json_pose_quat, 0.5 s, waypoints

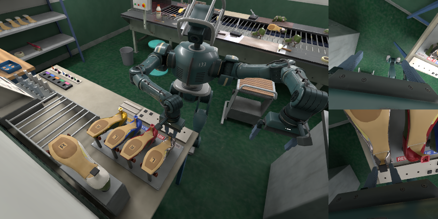R 524 15 965, 0 1 -100, -20 -98 0, 32. L 535 393 1127, 0 0 -100, 0 -100 0, 110. Base. Camera 970 127 1620, -65 -22 -72, -35 94 3
{"right": {"position": [0.524, 0.015, 0.965], "rotation": [0.002, -0.995, 0.099, 0.002], "gripper": 0.032}, "left": {"position": [0.535, 0.393, 1.127], "rotation": [0.000, 1.000, 0.000, 0.000], "gripper": 0.110}, "base": [0.000, 0.000, 0.000]}

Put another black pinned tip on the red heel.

{"right": {"position": [0.492, -0.034, 0.989]}}
